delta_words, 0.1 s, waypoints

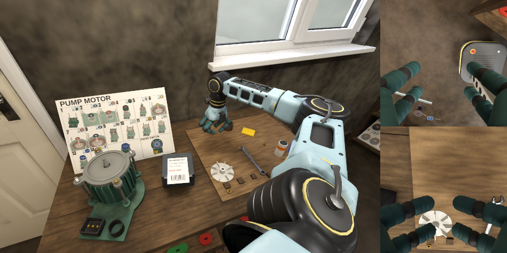R 104 453 550, 0 100 -1, 92 0 40, 18, tips 19 -17 109, 19 17 109, -19 17 109, -19 -17 109. L -451 332 -226, 0 100 0, 65 0 76, 56, tips 19 36 131, 19 -36 131, -19 -37 131, -19 36 131. Base. Head -49 37. Camera 573, 0 61 79, 100 0 0

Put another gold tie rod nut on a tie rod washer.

R right 68 down 18 away 13 ccw 3 tipright 1 open 1t500500500i500500500m500499500r500500500 L left 1 tipaway 0 close 1t500500500i500500500m500500500r500500500 B500500500 E501500
